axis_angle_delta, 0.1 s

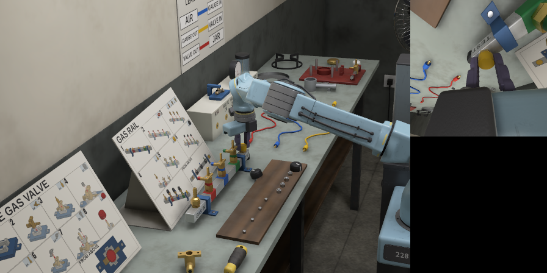R -214 -598 69, -1 0 -100, 85 -52 0, 24. Base. Camera 1588 69 925, -84 -38 -39, -39 92 -5

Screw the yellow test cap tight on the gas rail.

position: 0.4 0.3 0.0; rotation: -0.01 -0.01 -1.00 24.2; gripper: 0.0
base: 0.0 0.0 0.0
